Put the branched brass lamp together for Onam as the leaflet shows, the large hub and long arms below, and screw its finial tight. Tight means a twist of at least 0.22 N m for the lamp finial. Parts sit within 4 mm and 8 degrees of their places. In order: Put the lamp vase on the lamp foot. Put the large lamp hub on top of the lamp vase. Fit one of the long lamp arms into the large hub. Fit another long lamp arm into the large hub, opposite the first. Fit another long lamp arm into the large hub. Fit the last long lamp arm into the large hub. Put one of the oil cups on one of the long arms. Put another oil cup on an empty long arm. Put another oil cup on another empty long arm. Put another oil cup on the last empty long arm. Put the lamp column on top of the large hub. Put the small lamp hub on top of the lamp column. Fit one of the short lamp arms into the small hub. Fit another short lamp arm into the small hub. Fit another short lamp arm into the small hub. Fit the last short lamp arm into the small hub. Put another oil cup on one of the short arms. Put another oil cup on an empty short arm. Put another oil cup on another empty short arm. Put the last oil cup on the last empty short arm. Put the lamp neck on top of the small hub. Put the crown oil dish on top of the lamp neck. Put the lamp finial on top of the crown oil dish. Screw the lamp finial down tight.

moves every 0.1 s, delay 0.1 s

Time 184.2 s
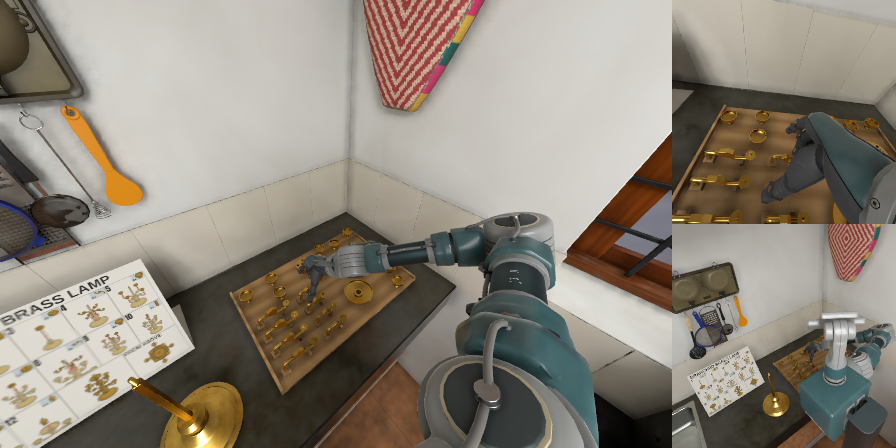C538 R481643364457589486468499595065t515492624i515602625m506543574r490540566l479539559e582567321 E460538

R543502553501518497500
R542503553500518497500
R542503554500518498500e497498503
R542504553500517498500e494499505
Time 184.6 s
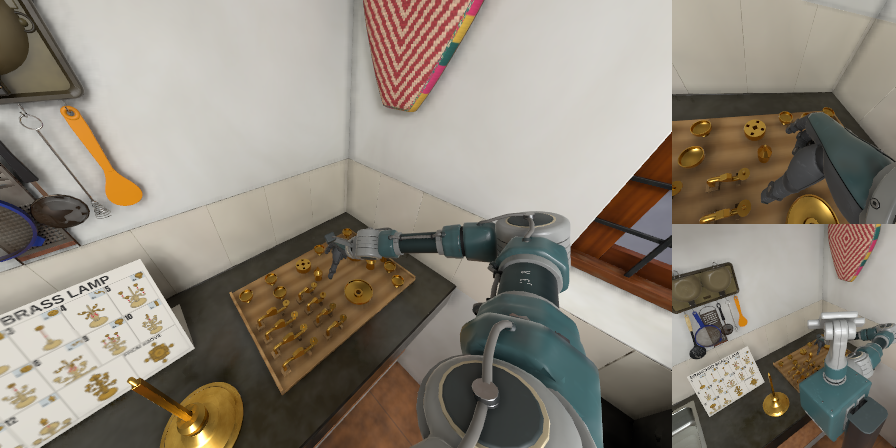C538 R499644386458591497493500600065t515492624i515602625m506543574r490540566l479539559e583565321 E460538

R540506550501516498500
R537511546500514498500
R531516539500512499500
R525520532500510499500
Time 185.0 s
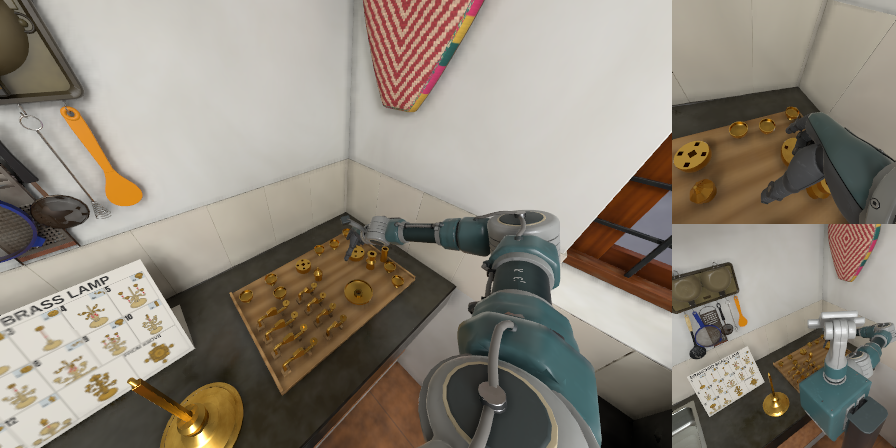C538 R515648407460592505514501599065t515492624i515602625m506543574r490540566l479539559e579568323 E460538

R516523520501508499500
R509524511501506499500
R504519503501504499500
R502514500
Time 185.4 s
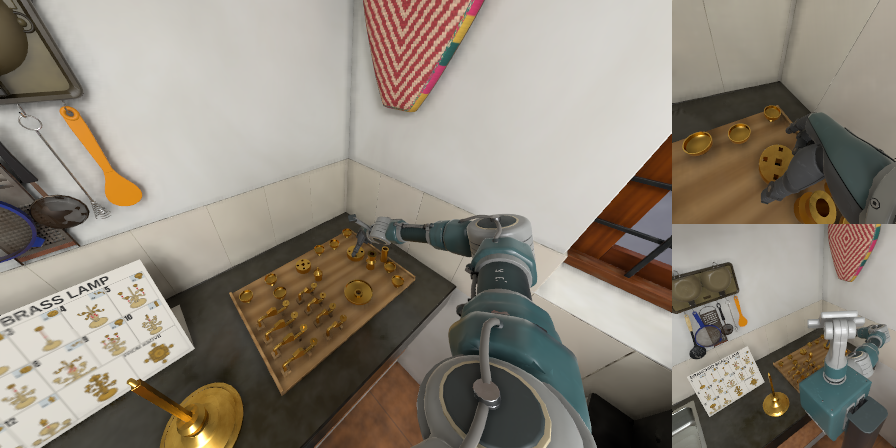C538 R521656415462592509523500597065t515492624i515602625m506543574r490540566l479539559e575572325 E460538

R500508498
hold
R499500498500500500500
hold
